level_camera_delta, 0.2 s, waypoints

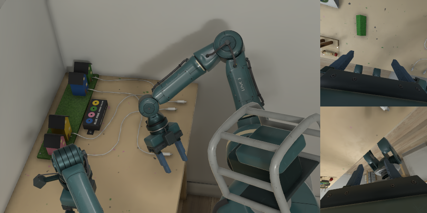R -18 1248 903, 37 80 -47, 76 4 65, 60. L -260 1093 661, 0 100 0, 16 0 99, 110. Base. Camera 2134, -4 73 68, 100 5 0

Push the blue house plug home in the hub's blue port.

R504535487494511491500 L500500500 B500500500
